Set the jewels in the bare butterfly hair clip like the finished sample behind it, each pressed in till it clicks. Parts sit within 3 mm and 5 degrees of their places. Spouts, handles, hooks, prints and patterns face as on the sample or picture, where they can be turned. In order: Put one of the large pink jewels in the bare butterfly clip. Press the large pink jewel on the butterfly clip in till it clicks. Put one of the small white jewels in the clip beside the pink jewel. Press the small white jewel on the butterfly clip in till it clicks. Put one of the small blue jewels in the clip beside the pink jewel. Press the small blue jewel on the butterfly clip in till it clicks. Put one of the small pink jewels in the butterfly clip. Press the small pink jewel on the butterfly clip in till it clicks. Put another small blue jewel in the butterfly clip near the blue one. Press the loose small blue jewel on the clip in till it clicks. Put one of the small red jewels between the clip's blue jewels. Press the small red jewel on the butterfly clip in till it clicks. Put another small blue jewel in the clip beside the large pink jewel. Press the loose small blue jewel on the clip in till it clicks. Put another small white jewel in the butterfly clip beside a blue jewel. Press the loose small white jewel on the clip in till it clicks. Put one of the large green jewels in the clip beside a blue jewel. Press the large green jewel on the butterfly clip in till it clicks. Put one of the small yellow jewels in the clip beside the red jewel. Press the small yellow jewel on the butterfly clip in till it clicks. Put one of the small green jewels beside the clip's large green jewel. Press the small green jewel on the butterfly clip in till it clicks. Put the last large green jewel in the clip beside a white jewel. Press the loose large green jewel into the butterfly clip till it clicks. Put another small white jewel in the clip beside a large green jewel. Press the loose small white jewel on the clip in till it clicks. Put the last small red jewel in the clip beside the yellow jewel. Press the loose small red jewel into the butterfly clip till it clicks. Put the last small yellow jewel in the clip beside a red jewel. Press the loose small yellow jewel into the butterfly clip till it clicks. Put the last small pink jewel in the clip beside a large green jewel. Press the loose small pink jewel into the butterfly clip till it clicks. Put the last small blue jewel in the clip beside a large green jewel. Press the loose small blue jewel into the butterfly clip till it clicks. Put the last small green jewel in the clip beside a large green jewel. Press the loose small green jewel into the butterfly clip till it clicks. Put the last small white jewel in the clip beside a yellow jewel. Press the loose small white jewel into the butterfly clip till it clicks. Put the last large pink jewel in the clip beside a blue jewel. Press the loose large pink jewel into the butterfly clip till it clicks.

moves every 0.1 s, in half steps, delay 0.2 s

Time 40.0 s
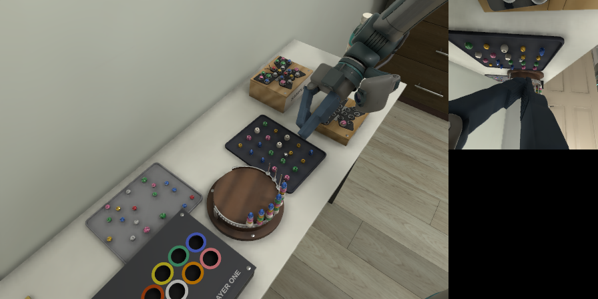C551 R542623360438556445558486420000e592511338

R478522496522522493500
R481524496520518494500
R483520497516516494500
R489514495509512496500
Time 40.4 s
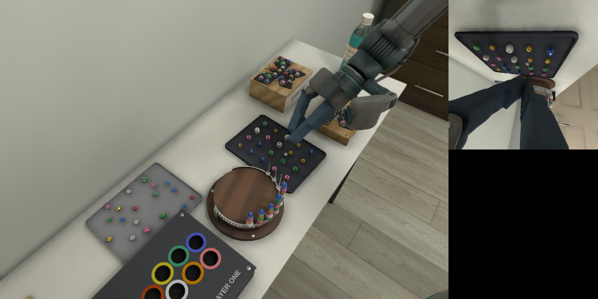C551 R538625360433564462546496411000e590502333

R495508496505506497500
R498502497503502498500
hold
hold
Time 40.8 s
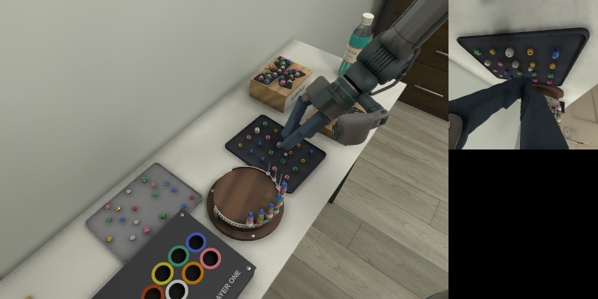C551 R535630359433570476537504407000e588500332

hold
R499510498501500502500
R499522498
R499520498
